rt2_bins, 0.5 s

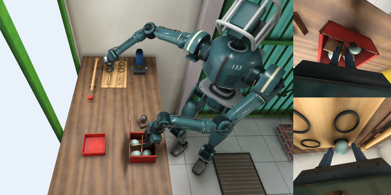R 252 -794 860, -27 -59 -76, 91 -42 0, 58. L 572 -93 887, 28 -20 -94, 56 83 -1, 18. Base. Camera 1012 258 1878, -51 -43 -74, -69 72 5

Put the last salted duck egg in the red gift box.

0 127 126 125 128 128 128 160 130 126 123 128 128 128 255 128 128 128
